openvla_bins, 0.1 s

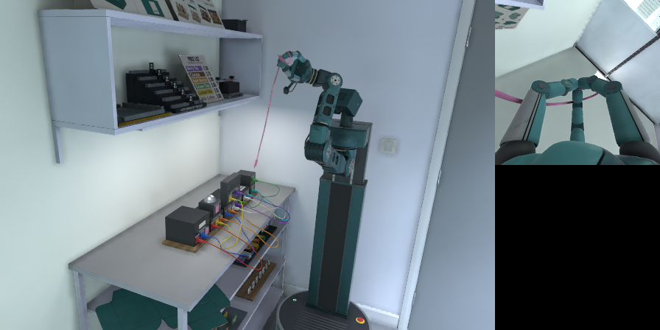R 123 -366 1262, -67 -13 -73, 68 27 -68, 5, tips 0 -7 149, 8 4 150, -14 8 152. Base. Camera 1671, 4 -95 -30

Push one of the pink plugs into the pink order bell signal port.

128 128 128 128 130 129 0 128 128 128 128 128 128 128 128 128 145 128 128
